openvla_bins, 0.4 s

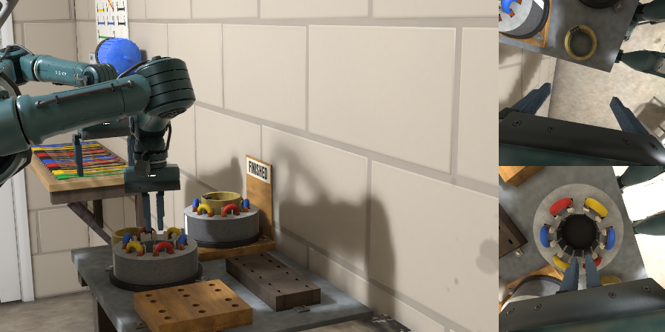R -195 120 1532, 3 98 17, -99 6 -15, 13. L -330 4 1719, 3 98 21, -90 11 -42, 110. Base. Camera 1367, -2 -98 -20

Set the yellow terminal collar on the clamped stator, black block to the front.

134 96 95 130 128 130 30 147 150 112 128 119 127 255 128 128 128
